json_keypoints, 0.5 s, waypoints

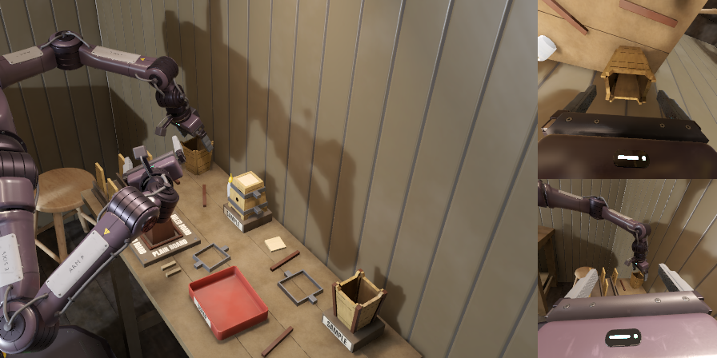R 385 -232 333, 36 93 -7, 88 -32 36, 110. L 659 72 112, 42 9 -91, -21 98 0, 110. Base. Camera -15 -1230 1037, 48 65 -59, 82 -57 4
{"right": {"points": [341.7, -343.2, 340.9, 328.6, -211.2, 308.9, 442.4, -252.4, 356.2]}, "left": {"points": [608.7, 61.4, 220.5, 644.8, 135.9, 112.0, 672.3, 8.9, 111.7]}, "base": [0.0, 0.0, 0.000]}

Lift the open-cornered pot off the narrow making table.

{"right": {"points": [341.8, -343.2, 341.2, 328.7, -211.2, 309.0, 442.5, -252.3, 356.6]}, "left": {"points": [614.5, 63.0, 190.0, 650.4, 137.4, 81.4, 677.9, 10.4, 81.2]}, "base": [-0.1, 0.1, 0.000]}
